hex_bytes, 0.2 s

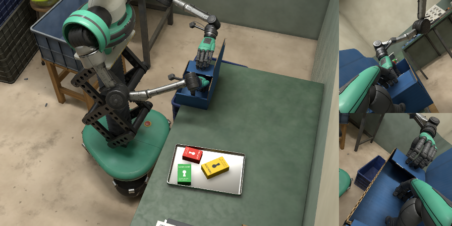R 86 1542 1400, 1 100 0, 37 -1 93, 51, tips 15 14 124, 21 79 126, 3 81 125, -12 80 121, -28 82 109. L 111 1491 1543, -15 87 -48, 26 50 83, 50, tips 15 -14 124, 21 -79 125, 4 -80 125, -12 -80 121, -27 -82 109. Base. Camera 2409, -2 77 64, 100 3 0

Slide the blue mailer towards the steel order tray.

80080080080080080076F80080080080080080080E7EE7FF80080080080080080080283F8817DC7F58097A38008008008008008008027F3807800800800800800800800800800
